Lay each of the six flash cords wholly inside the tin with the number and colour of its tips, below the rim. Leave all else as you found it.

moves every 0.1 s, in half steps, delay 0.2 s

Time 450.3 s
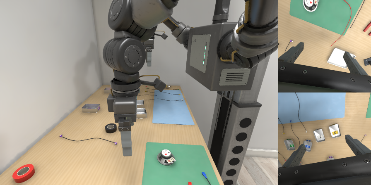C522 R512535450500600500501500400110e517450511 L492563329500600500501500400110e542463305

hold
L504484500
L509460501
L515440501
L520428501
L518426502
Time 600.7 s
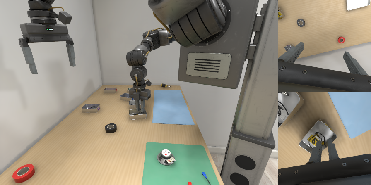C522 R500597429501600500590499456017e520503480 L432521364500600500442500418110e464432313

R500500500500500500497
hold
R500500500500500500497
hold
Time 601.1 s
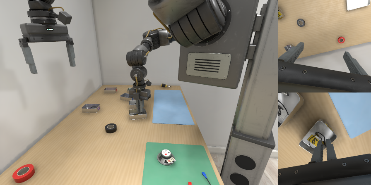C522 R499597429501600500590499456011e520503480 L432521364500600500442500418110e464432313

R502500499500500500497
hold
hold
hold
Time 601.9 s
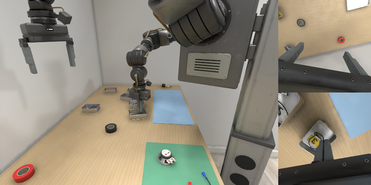C522 R500597429501600500590499456001e520503480 L432521363500600500442500418110e464432313

R507518525
R505520519
R502514512
R500506506
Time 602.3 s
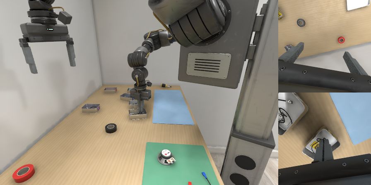C522 R501600434500600500590500457001e522505485 L432521364500600500442500418110e464432313

R501502502
hold
hold
hold
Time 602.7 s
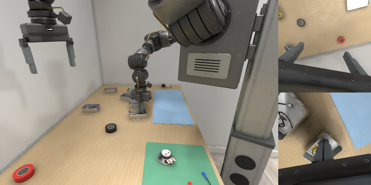C522 R501602436500600500590500457001e523506486 L432521364500600500442500418110e464433313

R500504500
R502508499
R501510497
R499510498
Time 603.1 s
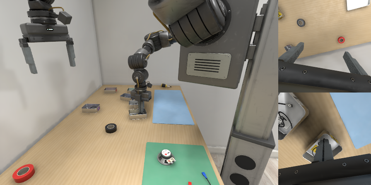C522 R501603436500600500590500457001e523506486 L432521363500600500442500418110e464432313

R500510500
R501510502501502502513
R501506502
R503502501500500500500
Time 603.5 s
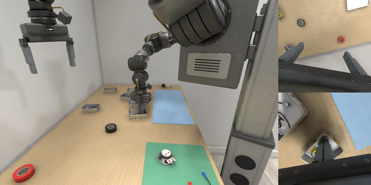C522 R501605436500600500590500457001e523508485 L432521364500600500442500418110e464432313

hold
R500500500
hold
hold
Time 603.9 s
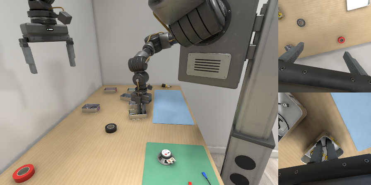C522 R501606436500600500590500457014e523509485 L432521364500600500442500418110e464432313

hold
hold
hold
hold
